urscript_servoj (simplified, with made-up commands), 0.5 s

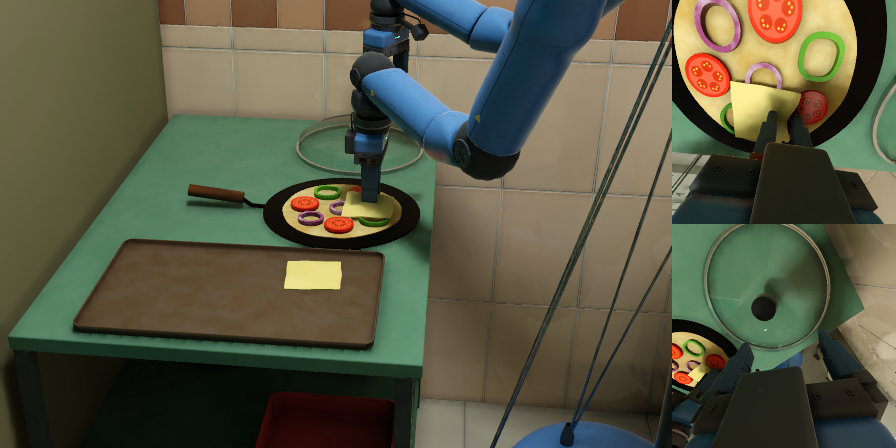R joints 0 37 71 0 -108 0, 640 -216 138, 0 0 -100, 0 -100 0, 94. L joints -24 19 81 0 -100 50, 513 19 32, 0 0 -100, 44 -90 0, 22. Torso joints 663. Base. Camera -372 1337 786, 52 -72 -46, -81 -59 0
right: servoj([-0.0004, 0.6404, 1.2462, -0.0002, -1.8865, 0.0007])
right: rq_move(0)
left: servoj([-0.4256, 0.3382, 1.4055, 0.0010, -1.7422, 0.8784])
left: rq_move(195)
set_torso([0.663])
set_base([0.000, 0.000, 0.0000])

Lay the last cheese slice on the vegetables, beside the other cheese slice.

right: servoj([-0.0008, 0.6398, 1.2479, -0.0004, -1.8874, 0.0010])
left: servoj([-0.4095, 0.3273, 1.4874, 0.0012, -1.8130, 0.8623])
set_base([0.000, 0.000, -0.0001])
